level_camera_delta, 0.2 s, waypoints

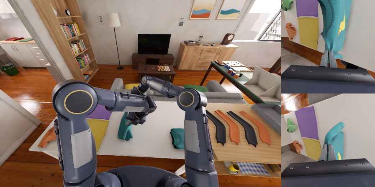R -65 550 535, -52 86 2, 85 52 -5, 3. L -76 550 325, -52 86 3, 85 52 -4, 3. Base. Camera 1596, 0 66 75, 100 0 0

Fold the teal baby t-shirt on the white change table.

R519519499500500501497 L518519499500500500497 B500500500
